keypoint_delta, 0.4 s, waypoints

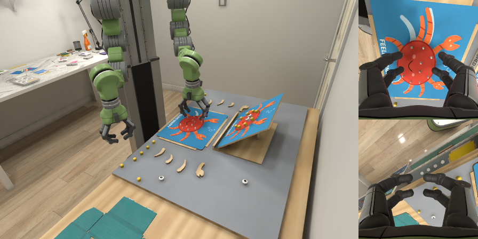R -263 506 694, 0 100 0, 87 0 49, 19, tips 18 -17 130, 18 17 130, -18 17 131, -18 -18 131. L 40 524 884, 3 100 6, 88 0 -48, 72, tips 18 49 147, 18 -39 141, -18 -40 142, -18 39 141. Base. Camera 580, -3 53 85, 100 6 0

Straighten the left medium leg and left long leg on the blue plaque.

R500500500t500500500i500500500m500500500r500500500 L510500509481498529532498497t500483486i500517489m500517488r500483489 B500500500
